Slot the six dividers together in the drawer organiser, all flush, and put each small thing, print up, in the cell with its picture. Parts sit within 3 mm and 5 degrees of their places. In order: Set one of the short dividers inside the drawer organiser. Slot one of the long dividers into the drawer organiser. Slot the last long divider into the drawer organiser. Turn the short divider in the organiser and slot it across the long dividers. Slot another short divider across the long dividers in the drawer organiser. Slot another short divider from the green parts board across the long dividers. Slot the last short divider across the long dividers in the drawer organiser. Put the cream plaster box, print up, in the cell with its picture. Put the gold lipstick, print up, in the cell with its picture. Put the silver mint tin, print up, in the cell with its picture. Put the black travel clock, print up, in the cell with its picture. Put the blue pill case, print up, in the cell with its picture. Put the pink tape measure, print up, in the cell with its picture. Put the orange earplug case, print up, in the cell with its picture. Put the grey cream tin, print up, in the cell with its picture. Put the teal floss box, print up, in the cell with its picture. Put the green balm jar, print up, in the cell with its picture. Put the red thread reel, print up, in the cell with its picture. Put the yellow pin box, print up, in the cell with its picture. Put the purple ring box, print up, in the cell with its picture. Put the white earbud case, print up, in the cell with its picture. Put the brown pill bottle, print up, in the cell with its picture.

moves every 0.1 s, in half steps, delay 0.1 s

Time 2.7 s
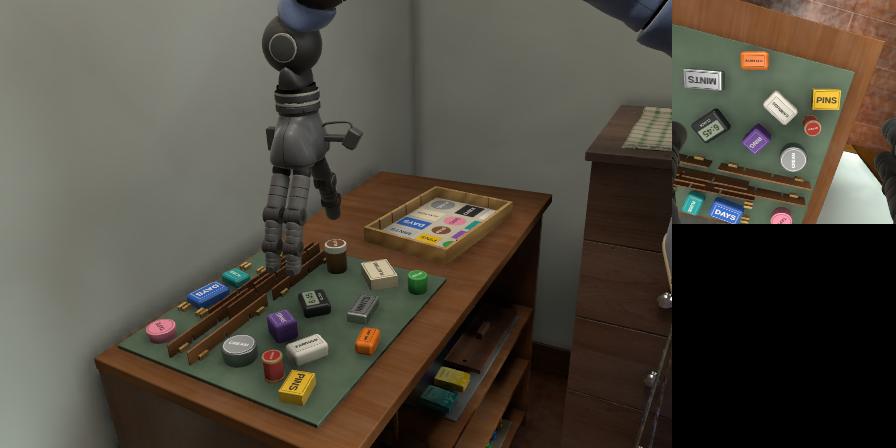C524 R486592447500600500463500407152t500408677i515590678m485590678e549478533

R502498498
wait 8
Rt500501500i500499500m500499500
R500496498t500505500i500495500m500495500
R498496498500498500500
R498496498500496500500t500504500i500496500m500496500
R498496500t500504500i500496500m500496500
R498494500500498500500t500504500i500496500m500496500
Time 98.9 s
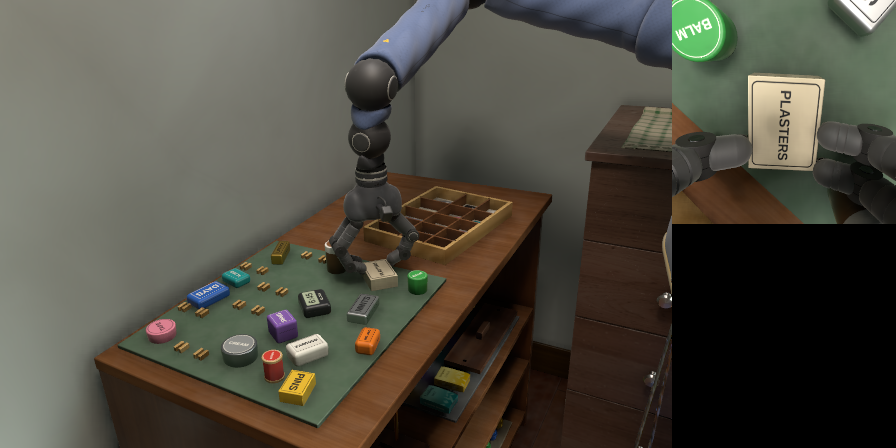C524 R512643514500600500402500478045t500465659i515533660m485533660e573517593

Rt500501501i500499500m500499500
R502498498t500504498i500497499m500497499
Rt500503497
R502492498t500503497
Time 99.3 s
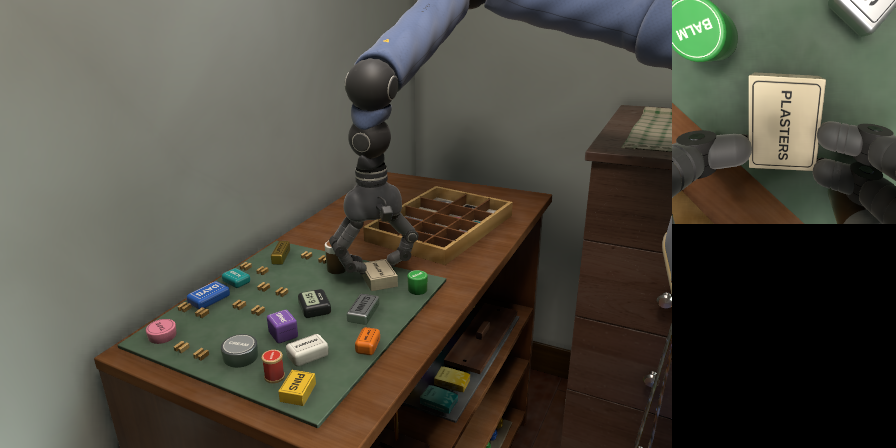C524 R512643514500600500402500478045t500465660i515533660m485533660e573517593

R502484498
R503462504i500497499m500497499
R506438511500496500500t500503499e526464510
R520432538502490502500t500504499m500496499e548452523
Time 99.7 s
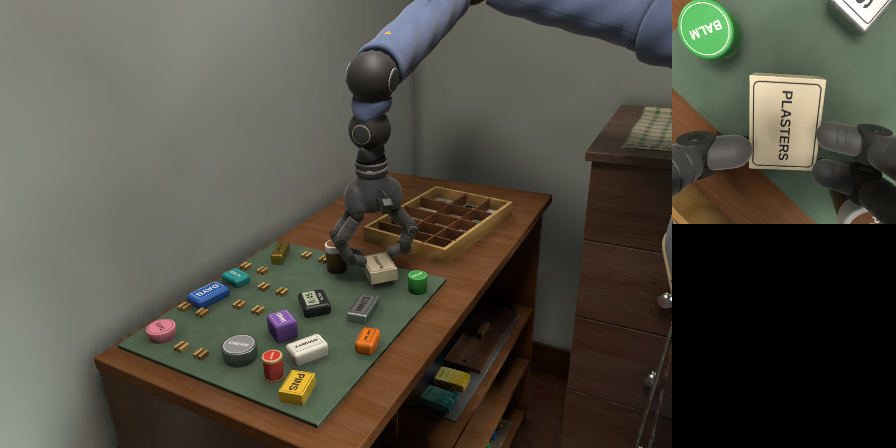C524 R513638515500600500402500478045t500465659i515533660m485533660e575515593

R537448578506480501500i500496499
R550470612506474501500
R559488633508468501500e611498573
R562496639508466503500e619502570
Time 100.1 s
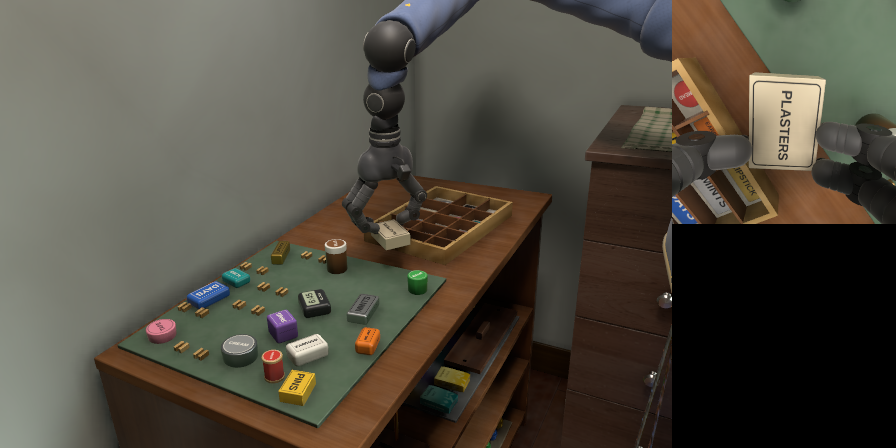C524 R521629533498600503407499463045t500465659i515532660m485532660e589507602

R562498639508466503500e627506567
R564496640508466503500e637518565
R564498638509466505500e642526559
R562502637509466505500e643534552
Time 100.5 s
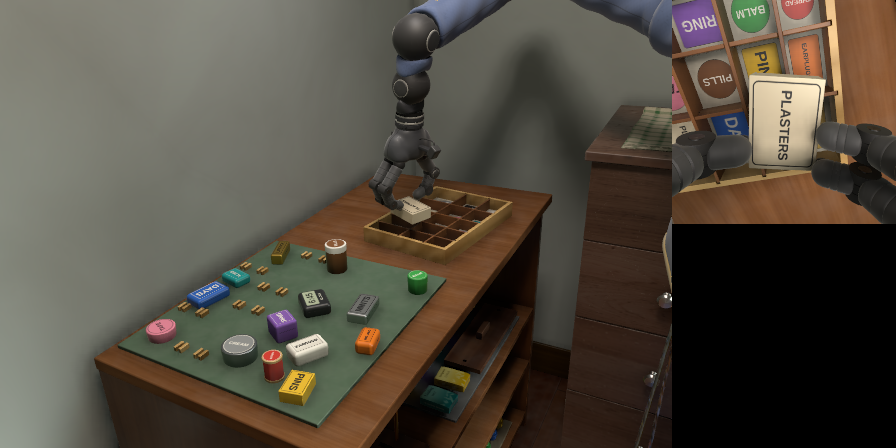C524 R534629563493600507420499441045t500465659i515532660m485532660e617508616

R558508627509470505500e633540542
R546512598507476503500e605538529
R527512559504486501500
R510508527504494501500
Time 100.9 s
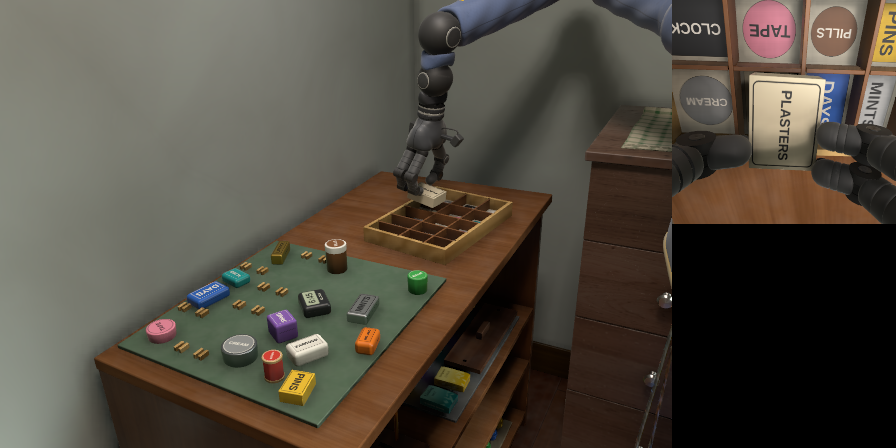C524 R545631587488599509433499425045t500465659i515532660m485532660e645516625

R503502506
R502498498
hold
hold
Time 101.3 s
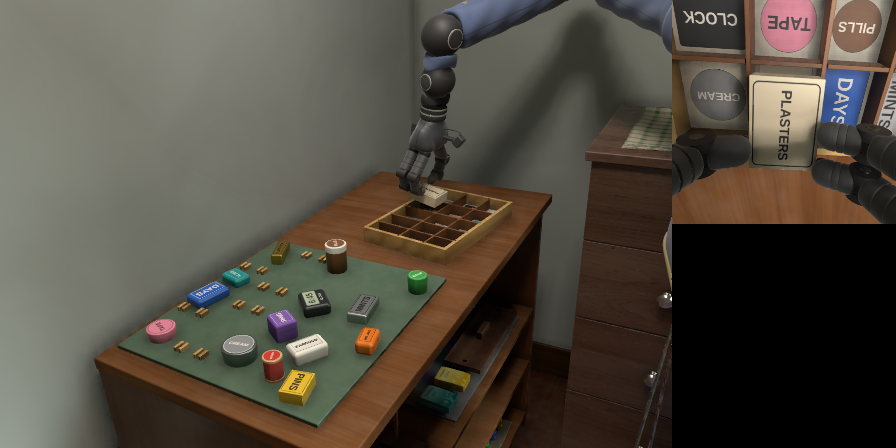C524 R546632589488599510434500425045t500465659i515532660m485532660e649518626

R500504498498500498500
R500514500
R500522500498498498500
R502524498
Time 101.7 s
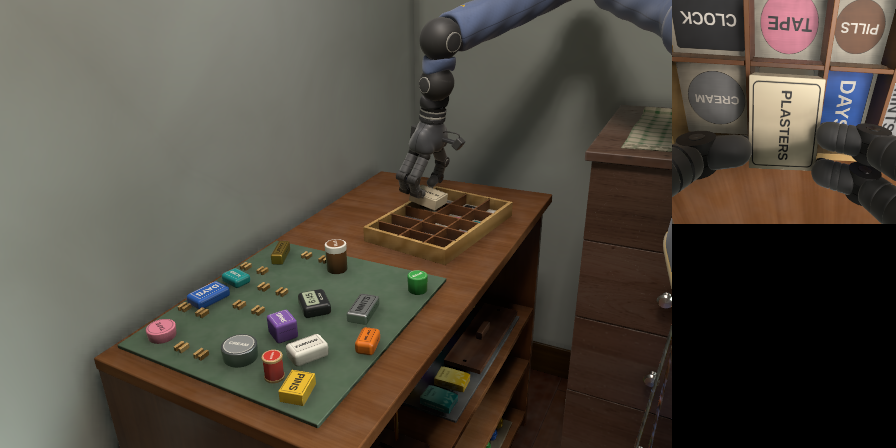C524 R546635590489599509434499425045t500465659i515532660m485532660e648518626

R502522498498500500500
R502520498
R500514498
R502508498
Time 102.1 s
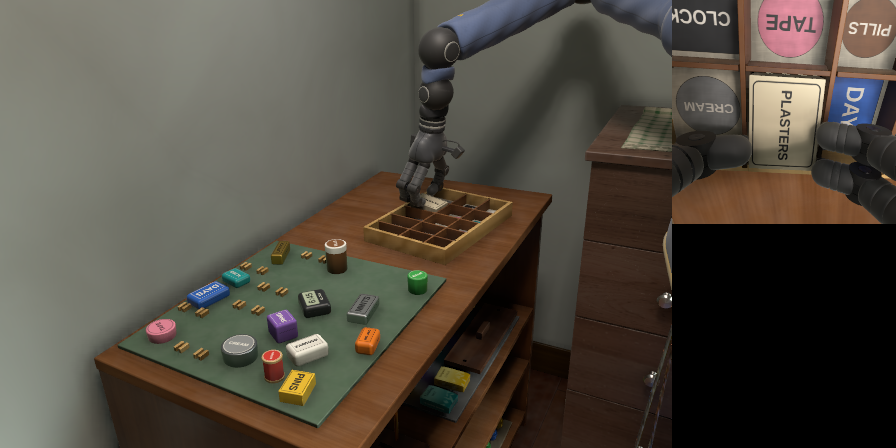C524 R546640590489599508435499424045t500465659i515532660m485532660e648521627

hold
hold
hold
Rt500502500i500498499m500498499
Rt500501500i500499500m500499500
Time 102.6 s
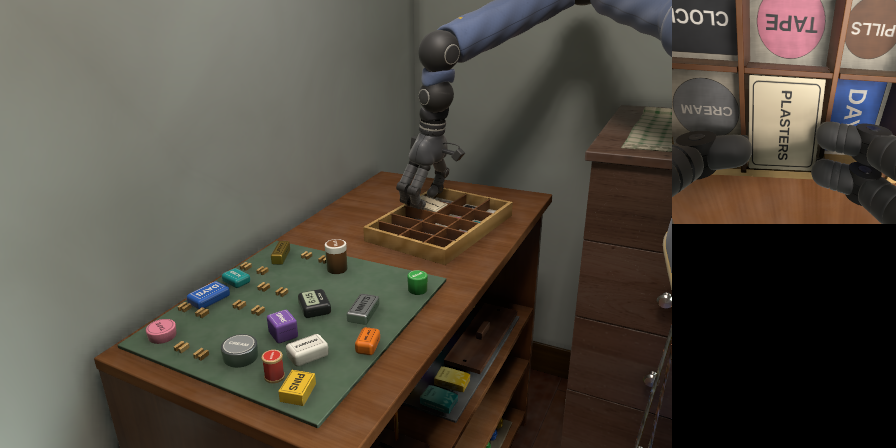C524 R546641590489599508435499424045t500465659i515532660m485532660e648522627

Rt500499502i500502500m500502500
hold
Rt500499502
Rt500499500i500503502m500503502
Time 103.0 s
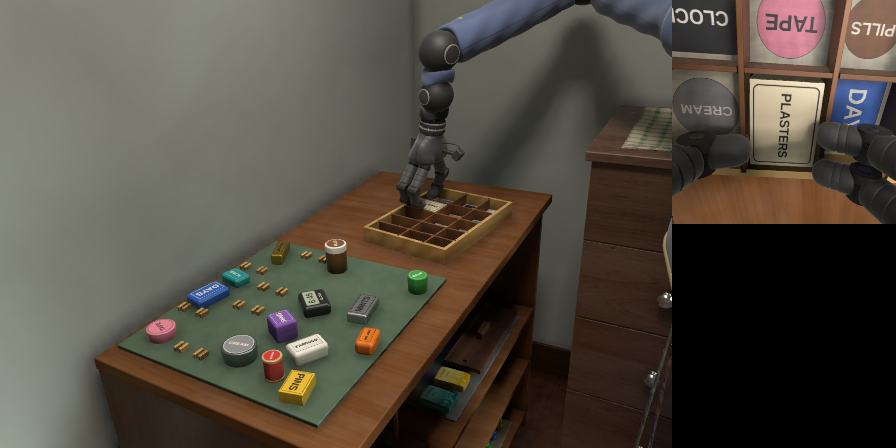C524 R546641590489599508435499424046t500464660i515533660m485533660e648522627

hold
hold
R500494498
R500490498
R501484496
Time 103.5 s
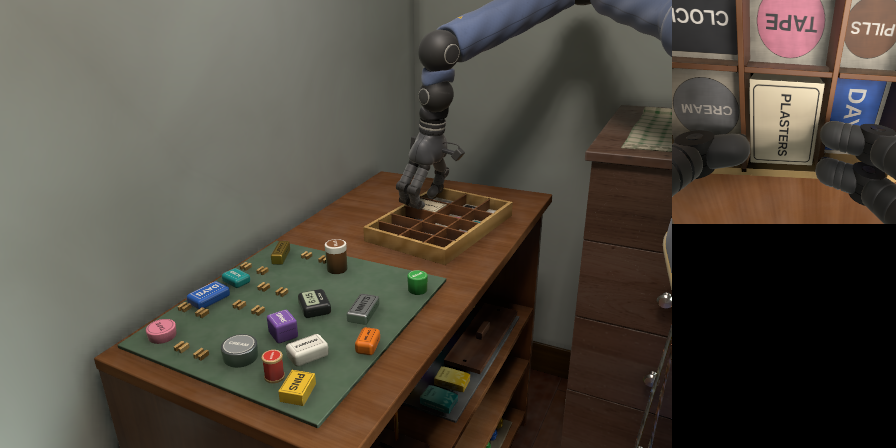C524 R546640590489599508435499424050t500463661i515536662m485536662e648522627

R501482496e502492498
R502484498
hold
hold
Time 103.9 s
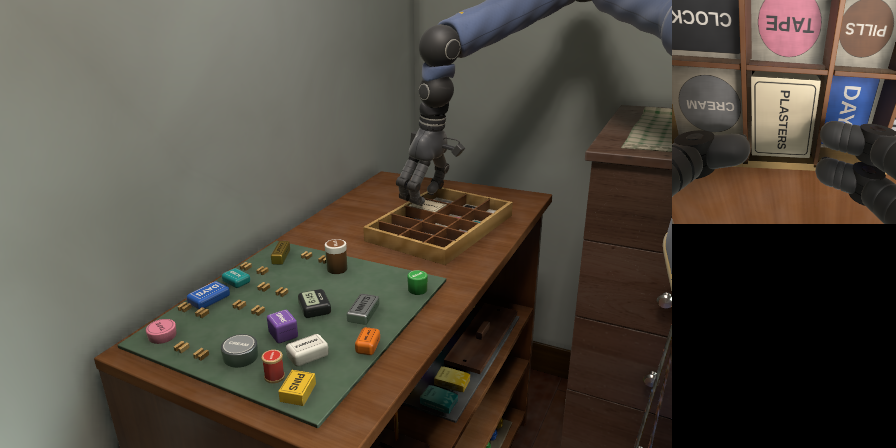C524 R546638590489599508435498424050t500463661i515536662m485536662e648520626

R500498498
hold
R497492496500498500500t500509498i500492498m500492498
R493486493500494500500t500501499i500499500m500499500
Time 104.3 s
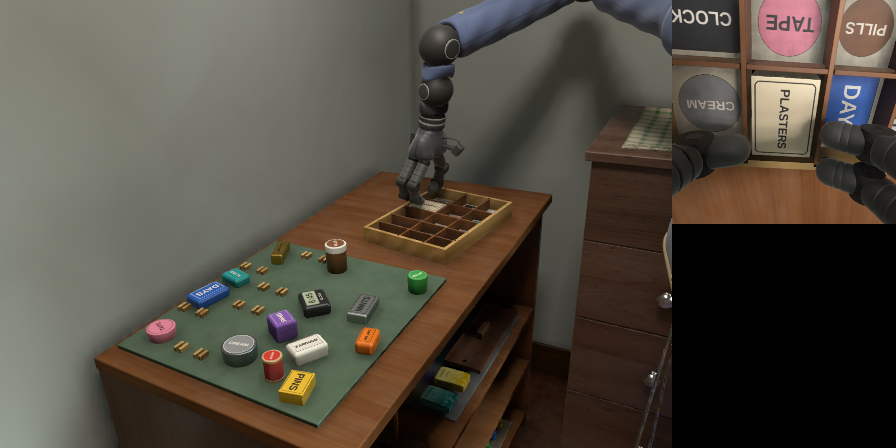C524 R546638590489599508435499424050t500463661i515536662m485536662e648520626

R473478484500480500500t500502499i500499500m500499500
R447472469500462498500t500503499i500496499m500496499
R419474455499442496500t500508499i500491498m500491498e418470479
R397484442497424494500t500501499i500499498m500499498e393468469
